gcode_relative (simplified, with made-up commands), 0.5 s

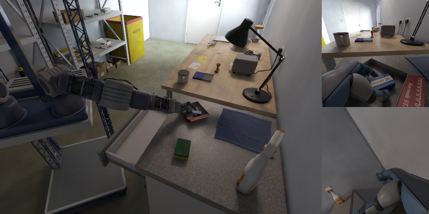R 634 -20 1166, -1 99 -14, 100 1 -5, 81, tips 13 -10 103, 18 89 104, 3 90 105, -11 90 102. L 353 792 882, 37 66 -66, 87 -49 0, 23, tips 15 -14 105, 13 -63 105, 5 -37 57, -8 -34 51. Camera 956 361 1513, -73 26 -64, 34 94 0

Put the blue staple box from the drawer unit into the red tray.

T2 G91 G1 X-0.7 Y-0.3 Z4.8 A0.0 B0.0 C0.0 S31.8
T2 M100 (thumb) -1.7 -1.4 -1.0
T2 M100 (index) -0.4 -0.5 -0.1
T2 M100 (middle) 0.0 0.1 2.9
T2 M100 (ring) 0.0 0.0 2.6
